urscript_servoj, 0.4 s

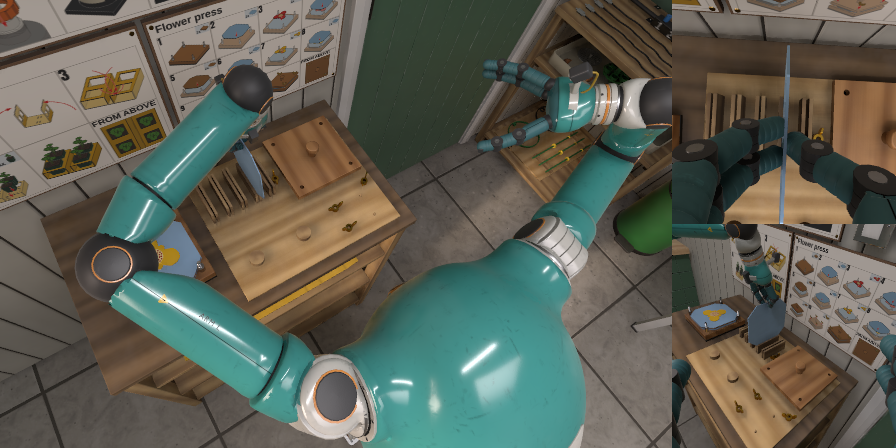R joints 48 86 63 137 -61 81 -68, 317 -217 390, 66 67 -34, 74 -65 15, 126, tips 0 -75 146, 12 74 147, -12 74 147. L joints 134 63 -77 99 -88 88 -24, 585 118 200, 37 -2 -93, 0 -100 2, 0, tips 0 8 145, 12 -6 146, -12 -6 146. Torso joints 350. Base. Camera 83 292 892, 32 -31 -89, -54 -84 10
servoj([0.8395, 1.4960, 1.1035, 2.3887, -1.0693, 1.4136, -1.1912]) # right
rq_move(0) # right
set_thumb([0.000, -0.075, 0.146]) # right
set_index([0.012, 0.074, 0.147]) # right
set_middle([-0.012, 0.074, 0.147]) # right
servoj([2.3302, 1.0955, -1.3495, 1.7200, -1.5390, 1.5283, -0.4109]) # left
rq_move(255) # left
set_thumb([0.000, 0.008, 0.145]) # left
set_index([0.012, -0.006, 0.146]) # left
set_middle([-0.012, -0.006, 0.146]) # left
set_torso([0.350])
set_base([0.000, 0.000, 0.0000])

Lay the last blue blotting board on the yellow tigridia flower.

servoj([0.8382, 1.4928, 1.1035, 2.3909, -1.0701, 1.4144, -1.1913]) # right
servoj([2.4395, 1.1638, -1.2971, 1.8706, -1.4210, 1.6294, -0.2990]) # left
set_thumb([0.000, -0.015, 0.132]) # left
set_index([0.012, 0.011, 0.137]) # left
set_middle([-0.012, 0.013, 0.136]) # left
set_base([0.000, 0.000, 0.0001])
